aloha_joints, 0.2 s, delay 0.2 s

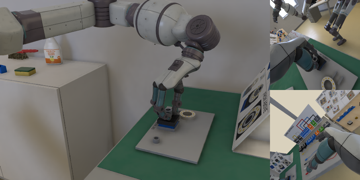R joints 82 29 -16 121 70 -86 94, 701 -41 281, -9 93 -36, 93 -5 -36, 119, tips 21 -14 152, 30 130 154, 6 130 155. L joints 86 100 -58 96 132 -87 -98, 480 631 64, -1 1 -100, 3 100 1, 20, tips 18 -36 153, 35 -79 155, 8 -74 153. Torso joints 291. Camera 943 123 406, -72 59 -37, 64 76 -4
[1.505, 1.740, -1.014, 1.670, 2.302, -1.512, -1.706, 0.17, 0.018, -0.036, 0.153, 0.035, -0.079, 0.155, 0.008, -0.074, 0.153, 1.424, 0.511, -0.271, 2.108, 1.217, -1.503, 1.636, 1.00, 0.021, -0.014, 0.152, 0.030, 0.130, 0.154, 0.006, 0.130, 0.155, 0.291]

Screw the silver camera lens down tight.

[1.438, 1.981, -1.109, 1.881, 2.363, -0.872, -1.110, 0.23, 0.021, -0.034, 0.153, 0.034, -0.082, 0.155, 0.009, -0.081, 0.154, 1.424, 0.511, -0.271, 2.108, 1.217, -1.504, 1.636, 1.00, 0.021, -0.014, 0.152, 0.030, 0.130, 0.154, 0.006, 0.130, 0.155, 0.291]
